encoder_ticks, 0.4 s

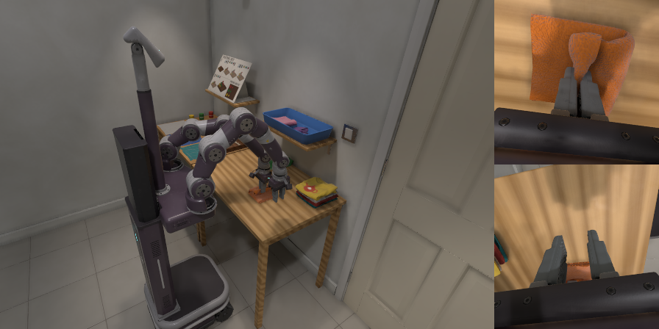R joints 12 21 17 107 6 31 -107, 433 -261 138, 7 4 -100, -100 0 -7, 30. L joints -29 51 18 67 1 44 26, 491 -54 37, -2 0 -100, 5 100 0, 8. Torso joints 648. Base. Camera -300 -1074 951, 48 72 -50, 84 -55 2
2190,2283,2243,3271,2111,2402,827,30,1715,2633,2252,2814,2054,2550,2342,8,648,0,0,2048

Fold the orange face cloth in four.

2190,2284,2243,3271,2111,2402,827,30,1715,2636,2253,2813,2053,2546,2343,2,648,0,0,2048
